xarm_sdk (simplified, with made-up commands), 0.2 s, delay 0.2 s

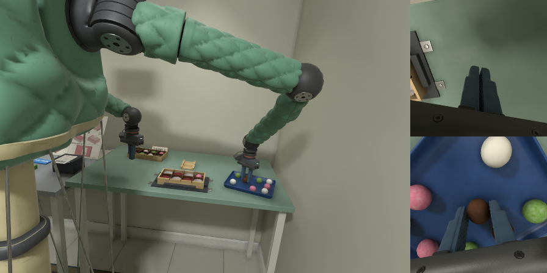R 640 -639 35, 0 0 -100, 62 78 0, 29. L 486 -56 123, 0 0 -100, 26 97 0, 2. Base. Camera -492 -586 541, 95 16 -26, 19 -98 9
right.set_servo_cartesian([639.6, -639.1, 35.3, 180.0, 0.1, 141.4])
right.set_gripper_position(227)
left.set_servo_cartesian([486.1, -55.7, 122.8, 179.9, -0.2, 164.9])
left.set_gripper_position(15)
base.move(0.0, 0.0, 0.0)

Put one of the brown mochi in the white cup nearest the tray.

right.set_servo_cartesian([619.8, -597.3, 77.8, 179.9, 0.1, 141.4])
right.set_gripper_position(219)
left.set_servo_cartesian([485.6, -55.6, 123.1, 179.9, -0.2, 164.9])
left.set_gripper_position(46)
